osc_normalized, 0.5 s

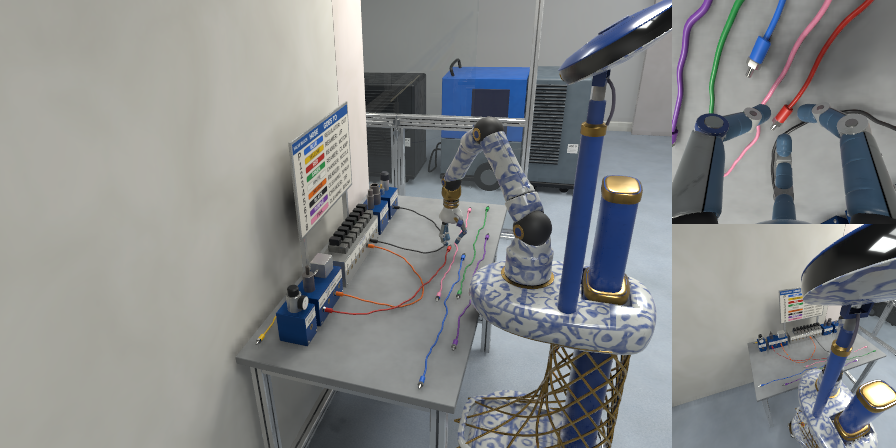R 365 -325 875, -1 1 -100, 100 4 -1, 33, tips 0 -24 147, 21 12 147, -21 12 147. Base. Camera 21 1569 1928, 36 -82 -45, -93 -37 -7

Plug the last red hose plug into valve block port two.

[0.048, -0.048, -0.219, -0.001, -0.010, -0.001, 0.53, 0.000, 0.000, 0.000, 0.000, 0.000, 0.000, 0.000, 0.000, 0.000, 0.000, 0.000, 0.000]
